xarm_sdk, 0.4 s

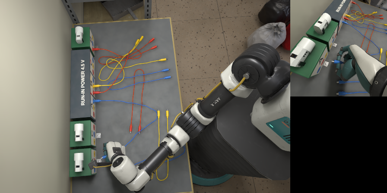R 500 -349 82, 45 -5 -89, -62 -73 -27, 0, tips 17 36 106, 23 55 107, 6 45 62, -10 43 56, -22 42 51. Base. Camera 404 -213 1094, -20 -20 -96, -71 70 0
arm.set_servo_cartesian([500.1, -349.2, 81.7, -162.9, -21.4, -46.7])
arm.set_gripper_position(0)
arm.move_thumb(16.5, 35.6, 105.8)
arm.move_index(23.3, 55.5, 107.1)
arm.move_middle(6.3, 45.0, 62.4)
arm.move_ring(-9.9, 42.5, 56.0)
arm.move_little(-21.8, 42.2, 50.6)
base.move(0.0, 0.0, 0.0)

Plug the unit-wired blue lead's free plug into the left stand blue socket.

arm.set_servo_cartesian([547.3, -324.5, 44.0, -158.9, -19.5, -49.2])
arm.move_thumb(21.5, 56.7, 91.8)
arm.move_index(22.7, 37.9, 94.3)
arm.move_middle(6.4, 44.2, 62.6)
arm.move_ring(-10.0, 42.8, 56.0)
arm.move_little(-21.1, 41.5, 51.2)
base.move(0.1, 0.1, 0.0)
